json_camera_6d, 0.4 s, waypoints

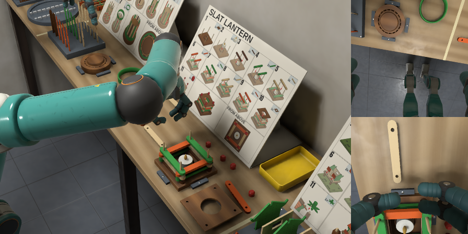R -18 9 1346, 1 77 64, 85 -35 41, 19, tips 0 -19 129, 12 17 131, -12 17 131. L -283 -317 1462, 0 77 64, 63 49 -60, 126, tips 0 75 145, 12 -74 147, -12 -74 147. Base. Camera 953, 0 -77 -64
{"right": {"position": [-0.018, 0.009, 1.346], "rotation": [-0.534, -0.537, 0.653, 0.845, -0.345, 0.407], "gripper": 0.019, "thumb": [0.000, -0.019, 0.129], "index": [0.012, 0.017, 0.131], "middle": [-0.012, 0.017, 0.131]}, "left": {"position": [-0.283, -0.317, 1.462], "rotation": [0.774, -0.406, 0.486, 0.633, 0.494, -0.596], "gripper": 0.126, "thumb": [0.000, 0.075, 0.145], "index": [0.012, -0.074, 0.147], "middle": [-0.012, -0.074, 0.147]}, "base": [0.000, 0.000, 0.000]}

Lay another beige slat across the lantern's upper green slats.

{"right": {"position": [-0.074, 0.023, 1.415], "rotation": [-0.533, -0.537, 0.653, 0.846, -0.343, 0.408], "gripper": 0.019, "thumb": [0.000, -0.019, 0.129], "index": [0.012, 0.018, 0.131], "middle": [-0.012, 0.017, 0.131]}, "left": {"position": [-0.283, -0.317, 1.462], "rotation": [0.774, -0.406, 0.485, 0.633, 0.494, -0.596], "gripper": 0.126, "thumb": [0.000, 0.075, 0.145], "index": [0.012, -0.074, 0.147], "middle": [-0.012, -0.074, 0.147]}, "base": [0.000, 0.000, 0.000]}
